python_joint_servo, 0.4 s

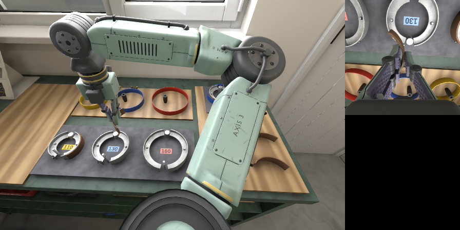R joints 32 111 -71 119 118 -96 -92, 546 206 128, 0 -1 -100, -6 100 -1, 8. Torso joints 563. Base. Camera 235 3 491, 67 3 -74, 4 -100 0
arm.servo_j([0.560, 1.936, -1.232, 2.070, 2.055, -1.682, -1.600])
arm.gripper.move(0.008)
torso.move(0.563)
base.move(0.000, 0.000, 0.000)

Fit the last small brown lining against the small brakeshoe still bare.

arm.servo_j([0.202, 1.944, -1.318, 1.892, 2.007, -1.677, -1.409])
arm.gripper.move(0.000)
